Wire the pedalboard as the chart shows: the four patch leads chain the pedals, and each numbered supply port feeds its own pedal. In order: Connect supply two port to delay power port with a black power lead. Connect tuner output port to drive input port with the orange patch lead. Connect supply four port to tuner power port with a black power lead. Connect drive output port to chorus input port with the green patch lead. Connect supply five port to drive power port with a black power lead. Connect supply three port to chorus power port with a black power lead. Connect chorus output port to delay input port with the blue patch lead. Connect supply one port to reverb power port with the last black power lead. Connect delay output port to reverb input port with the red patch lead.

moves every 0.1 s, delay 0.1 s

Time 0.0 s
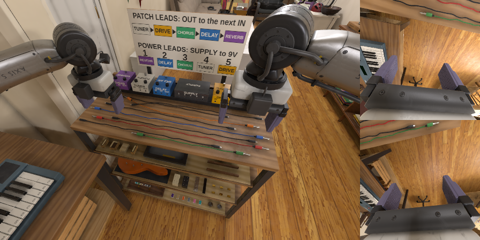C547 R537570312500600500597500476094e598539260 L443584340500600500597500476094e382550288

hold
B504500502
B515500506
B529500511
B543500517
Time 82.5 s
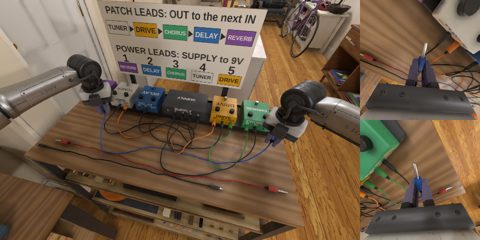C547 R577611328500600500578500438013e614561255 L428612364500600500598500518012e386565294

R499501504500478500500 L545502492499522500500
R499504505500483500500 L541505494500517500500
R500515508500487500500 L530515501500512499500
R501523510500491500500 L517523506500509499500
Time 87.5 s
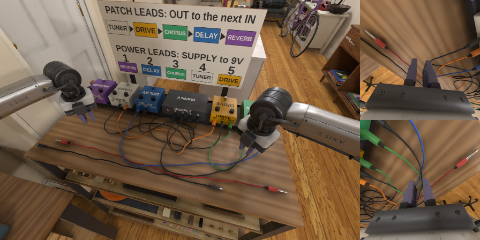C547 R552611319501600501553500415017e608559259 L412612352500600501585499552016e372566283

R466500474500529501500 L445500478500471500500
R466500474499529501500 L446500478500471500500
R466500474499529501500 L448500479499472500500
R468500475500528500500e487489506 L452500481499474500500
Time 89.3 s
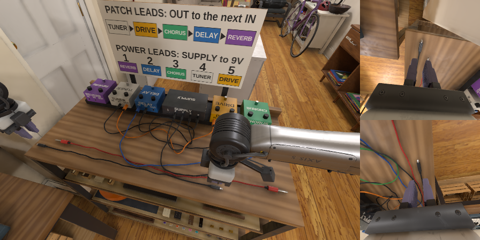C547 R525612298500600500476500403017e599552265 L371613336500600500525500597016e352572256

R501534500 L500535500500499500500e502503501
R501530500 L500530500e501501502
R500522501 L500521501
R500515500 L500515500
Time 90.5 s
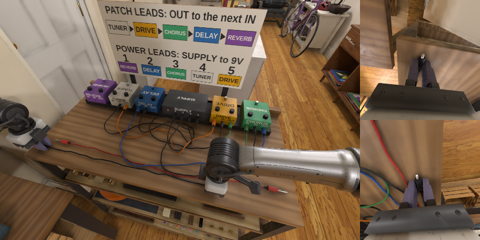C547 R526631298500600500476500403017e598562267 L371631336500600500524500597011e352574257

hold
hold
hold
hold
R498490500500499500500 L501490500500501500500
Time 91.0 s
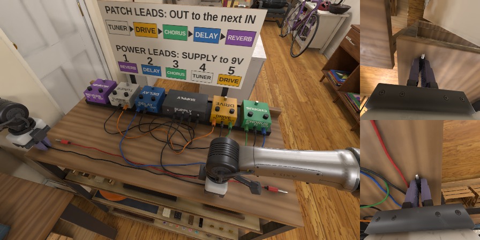C547 R526631298500600500476500403010e598562267 L371631336500600500524500597009e352574257

R496478501 L503478499500502500500
R494464506500496500500e496478498 L509464500500505500500
R493458512500493500500e492476499 L515457502500509500500
R493463524500487500500 L525463506500516500500
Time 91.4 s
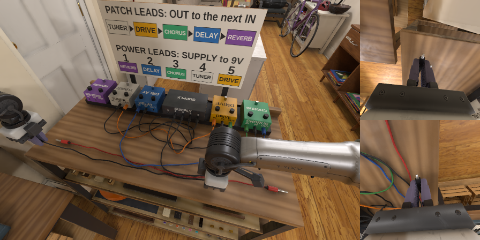C547 R524621299500600500480500402010e597558267 L373620336500600500529500596009e352573257

R494475534500482500500 L533475510499523500500
R495487540500479500500 L537488512499528500500
R496495542500478500500 L537494513500529500500e514490522
R497498541500478500500 L537498512500529500500
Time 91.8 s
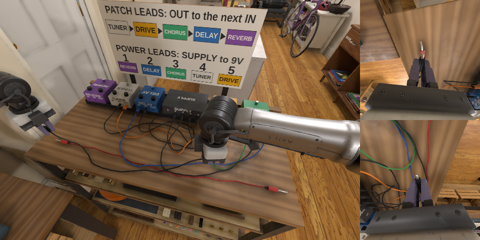C547 R522611313500600499506499400010e591554269 L386611340500600500559500580009e355569263

R497499540501479500500 L536498512500528500500
R497499536501482500500 L531499511500524500500
R498499530501485500500 L525499509500520500500
R499499521501489500500 L518499506500514499500
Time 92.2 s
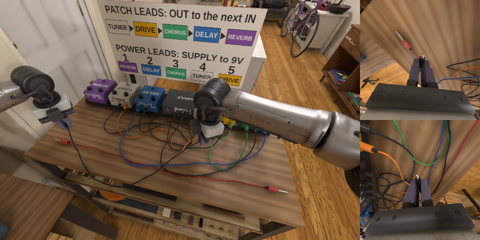C547 R520610329500600499534499406010e582558274 L400610345499600500585501553009e362566272

R499500513501493500500 L512499504500509499500
R499501506500496500500 L506500502
hold
L500500500500500500500
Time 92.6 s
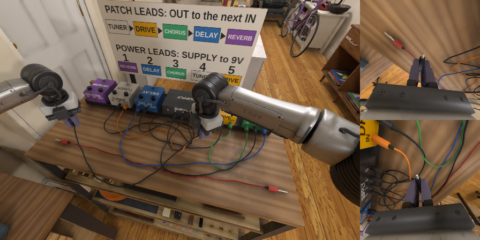C547 R520610334500600500543500410010e577559276 L405610346500600500590500543009e364566275

hold
L500500499 B500500501
R501499500 B499500511
B499500528
R499500499 B500500546
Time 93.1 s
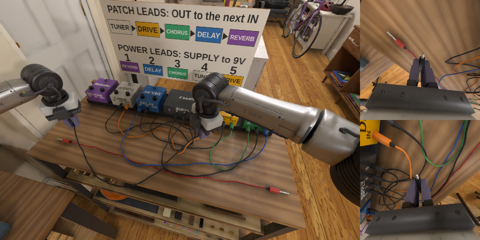C547 R520610334500600500543500410010e578559275 L405610346500600500590500543009e365566276

B500500556
B500499556
B500500547
B500500530
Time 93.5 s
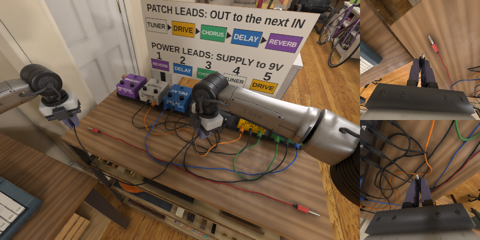C547 R520610334500600499543499410010e579559274 L405610346500600500590500543009e366566277

hold
hold
hold
hold
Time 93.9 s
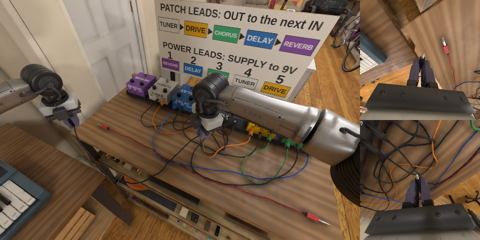C547 R520610334500600500543500410010e577559276 L405610346500600500590500543009e364566275

hold
L499500500
hold
R500500500
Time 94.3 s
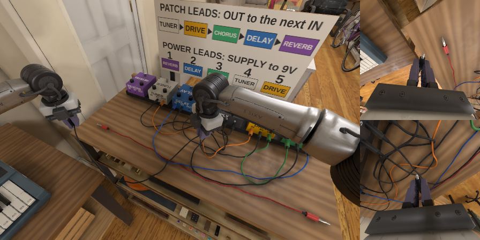C547 R520610334500600500543500410010e578559276 L405610346500600500590500543009e364566275

hold
hold
hold
hold
R501500506502494502500
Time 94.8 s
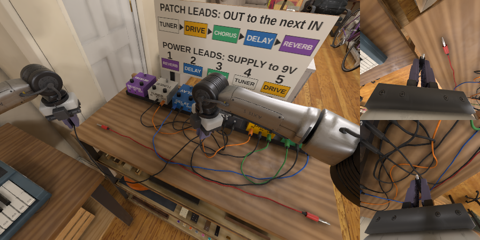C547 R520610334500600500543500410010e578559276 L405610346500600500590500543009e364566275

R501501513504488504500
R502502521506482506500
R502502526508477508500
R503502529509474509500
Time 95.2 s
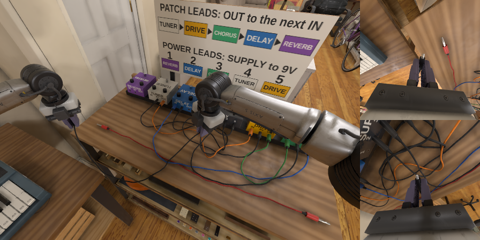C547 R521610339495600504556506418010e578561276 L405610346500600500590500543009e364566275

R502502529510474509500
R500503526509475508500
R498506524508477507500
R497515521506485505500
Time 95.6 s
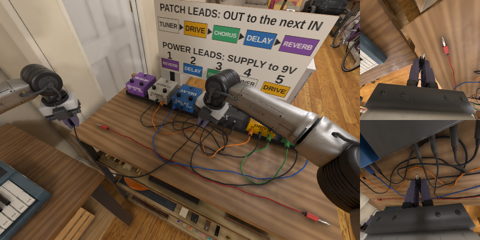C547 R521611350479597512580524445010e577567277 L405610346500600500590500543009e364566275

R496523516503493503500
R497521511
R498514507
R499506504
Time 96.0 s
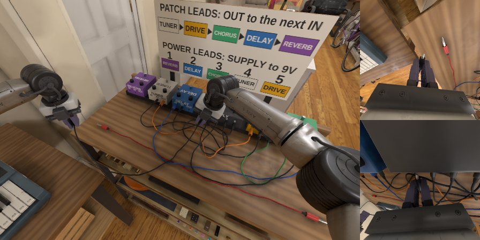C547 R520619357472595513586531459010e571574279 L405610346500600500590500543009e364566275

R500503502
hold
R500501500
hold
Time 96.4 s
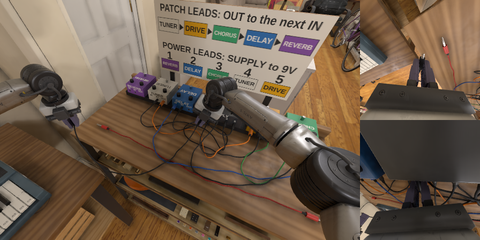C547 R520620358473595513586531458010e570575279 L405610346500600500590500543009e364566275

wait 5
R500500501
hold
hold
hold
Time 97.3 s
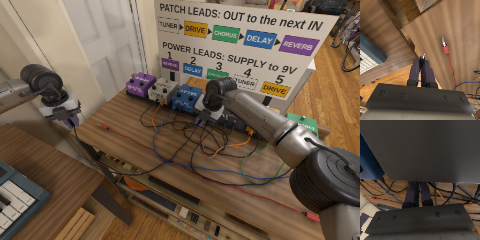C547 R520621359473595513586530458010e570575280 L405610346500600500590500543009e364566275

R500500502
R501500504
R502500506
R503500506
R503499506501500500500
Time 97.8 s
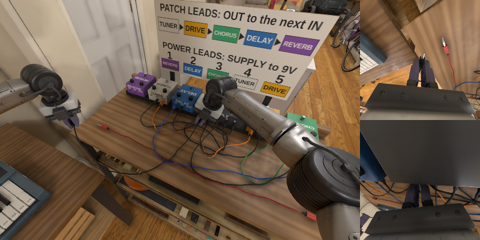C547 R520621360473595513586530458010e568575280 L405610346500600500590500543009e364566275

R503499506
R503499507
R504498509502500499500
R504498510
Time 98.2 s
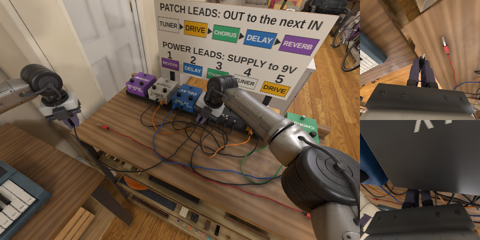C547 R521621362472595513586531459010e565575281 L405610346500600500590500543009e364566275

R505498511
hold
hold
hold
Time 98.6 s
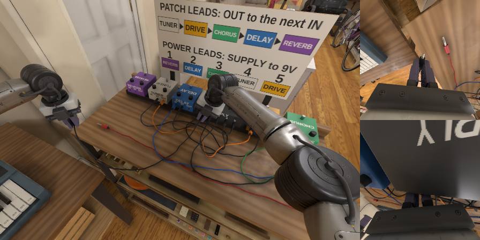C547 R522621364473595513586530459010e562575281 L405610346500600500590500543009e364566275

R501499504501500500510
R500500501501500500507
hold
R500498500
R501491496
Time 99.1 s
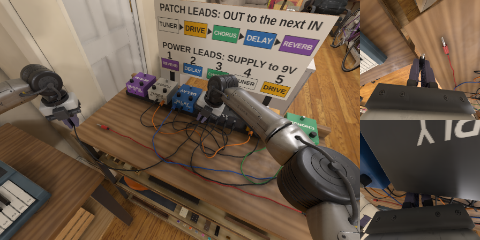C547 R522621363473595514586530459010e564576281 L405610346500600500590500543009e364566275

R502481491
R505466490
R505456491
R504455495
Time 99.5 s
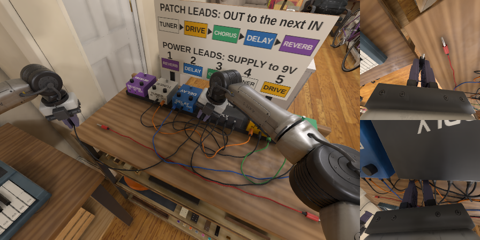C547 R523610360473595515586531459017e570569279 L405610346500600500590500543009e364566275

R502462499500500500500
R502472501
R501482501
R500491500
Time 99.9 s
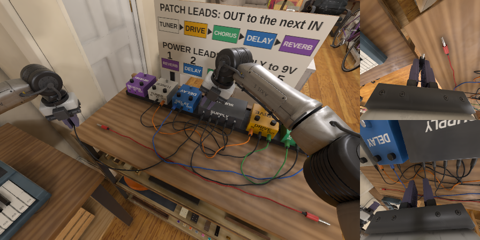C547 R524597359473595515586531459017e570563279 L405610346500600500590500543009e364566275

hold
R500500500
hold
B500500499
B500500491
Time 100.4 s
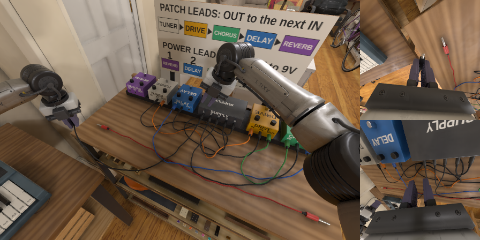C547 R524594360473595515586531459017e569562279 L405610346500600500590500543009e364566275

B500500477
B500501460
B500501446
B500500435
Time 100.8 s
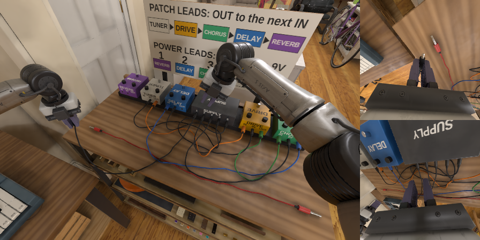C547 R524595360473595515586531459017e569562279 L405610346500600500590500543009e364566275

B501499429
B501500428
B500500432
B499500440
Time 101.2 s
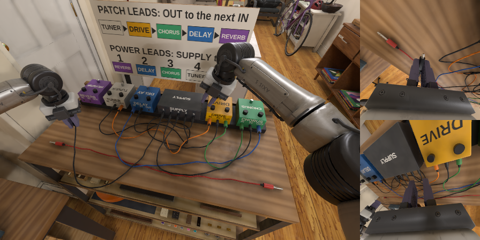C547 R525595360473595515586531459017e569562279 L405610346500600500590500543009e364566275

B500500451
B500500466
B500500482
hold
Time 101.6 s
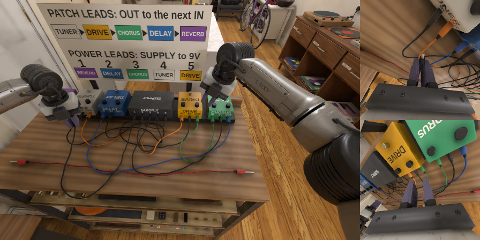C547 R525595360473595515586531459017e569562279 L405610346500600500590500543009e364566275

hold
hold
hold
hold
